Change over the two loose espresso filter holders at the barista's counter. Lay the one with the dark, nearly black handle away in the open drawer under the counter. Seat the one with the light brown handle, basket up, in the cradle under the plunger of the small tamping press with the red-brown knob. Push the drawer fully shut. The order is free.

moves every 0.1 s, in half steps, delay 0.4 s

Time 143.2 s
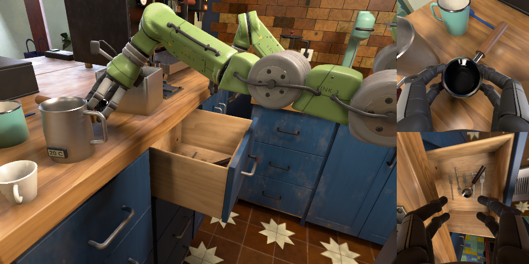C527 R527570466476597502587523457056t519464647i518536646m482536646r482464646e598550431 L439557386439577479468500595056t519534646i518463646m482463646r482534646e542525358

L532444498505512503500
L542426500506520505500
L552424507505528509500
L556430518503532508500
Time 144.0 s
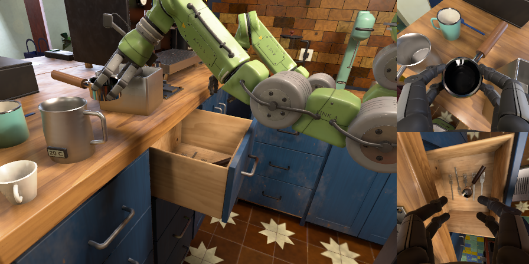C527 R527570466476597502587523457056t519464647i518536646m482536646r482464646e598550431 L450539389434575495487495599056t519534646i518463646m482463646r482534646e546537357

Re495498502 L557480538497536507500e512520508
Re497498501 L557486538497536505500e512520508
L557492538497536505500
R501494498 L554496539495536506500i501546481m501546482r501455482
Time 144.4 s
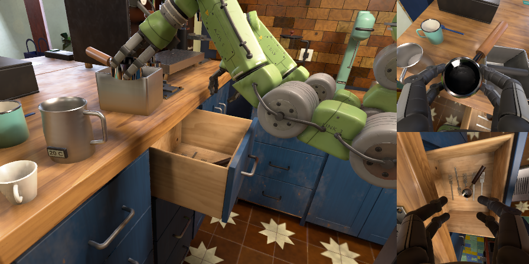C527 R527570466476597502587523457056t519464647i518536646m482536646r482464646e598550431 L461531396431572511511496599056t519534646i518463646m482463646r482534646e549540358

R486486502499496502500 L553504541493536505500
R471474504500492504500 L551508538493536505500
R467462504500490504500 L546520538494536504500
R470454499499488502500 L543530536492534503500
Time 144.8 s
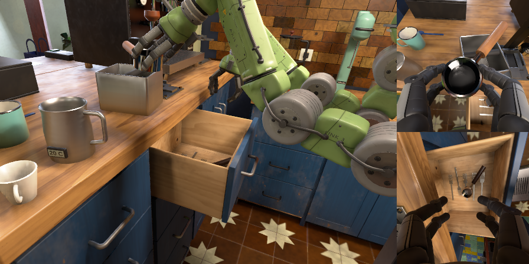C527 R527569466476597502587523457056t519464647i518536646m482536646r482464646e598550431 L472528406433570527537500593056t519534646i518463646m482463646r482534646e553545359

R474446494499486502500 L538542532488532503500
R480444490499486502500 L534550530487532505500
R479446488500488500500 L532554526488530503500
R476448486500488500500 L525550521488526503500
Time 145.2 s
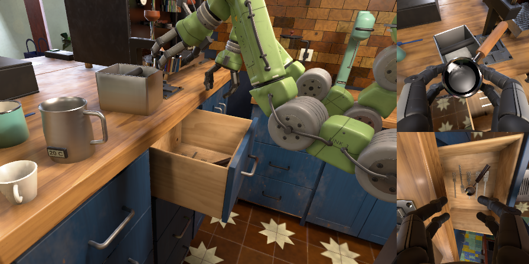C527 R521565467474597501589524461056t519464647i518536646m482536646r482464646e593546433 L483531416440570540561508579056t519534646i518463646m482463646r482534646e557549360

R468454483499486497500 L517538515490520502500
R461462479498484495500 L513524511496514500500
R455474478498486495500 L507508503
R452484475499486493500 L504500497i501546481m501546482r501455482
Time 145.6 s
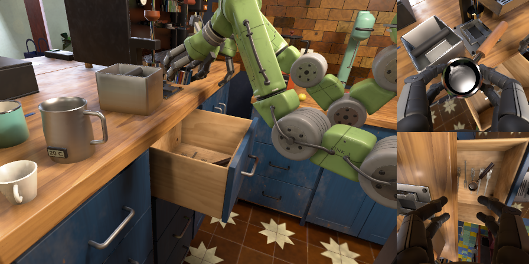C527 R515554466475597497593523470056t519464647i518536646m482536646r482464646e588534435 L490543424449573545578517560056t519534646i518463646m482463646r482534646e560555361

R451490472498486490500e441468503 L504496495503500499500i501546481m501546482r501455482e495500497
R453494469497486488500e439468502 Li501546481m501546482r501455482e494502504
R466498470499490488500 Li501546481m501546482r501455482
R478500476499494493500 Li501546481m501546482r501455482
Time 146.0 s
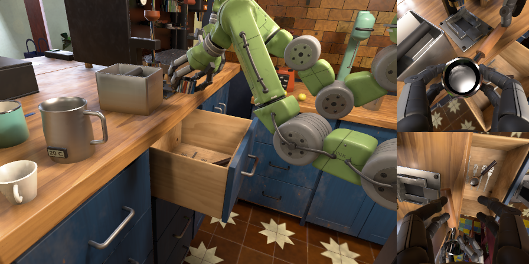C527 R506546463479598493596519480056t519464647i518536646m482536646r482464646e580522436 L493549427453575546584521550056t519534646i518463646m482463646r482534646e561557361

R492500485499498497500 Li501546481m501546482r501455482
L504494495i501546481m501546482r501455482
Li501546481m501546482r501455482
Li501546481m501546482r501455482
